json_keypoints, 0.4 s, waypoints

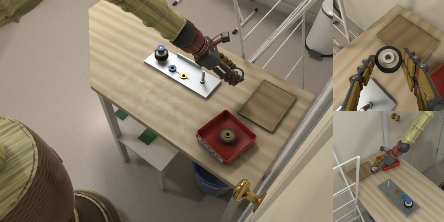R 824 -225 127, 53 -42 -74, -62 -78 -1, 56. Camera 185 -571 926, 37 42 -83, 71 -70 -3
{"arm": {"points": [759.8, -174.6, 215.3, 847.4, -194.9, 127.1, 799.8, -254.5, 126.6]}}

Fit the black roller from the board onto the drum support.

{"arm": {"points": [712.0, -70.0, 204.2, 798.1, -85.9, 116.0, 763.6, -140.5, 115.8]}}
